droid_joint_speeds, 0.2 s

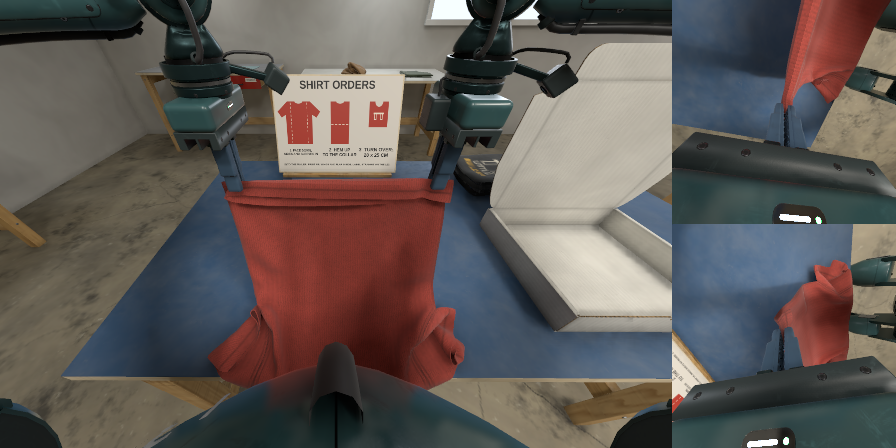R joints 133 38 -110 102 -56 91 -32, 415 -156 247, 1 0 -100, -100 0 -1, 4. L joints 131 38 -108 102 -58 93 -30, 414 155 244, 0 1 -100, -100 0 0, 3. Torso joints 292. Base. Head 0 42. Camera 113 0 426, 74 0 -67, 0 -100 0

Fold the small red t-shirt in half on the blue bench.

[-0.18, -0.06, -0.06, -0.13, -0.14, -0.11, -0.09, 0.98, -0.17, -0.06, -0.06, -0.13, -0.14, -0.11, -0.10, 0.99, 0.000, 0.000, 0.000, 0.00, 0.00, 0.00]
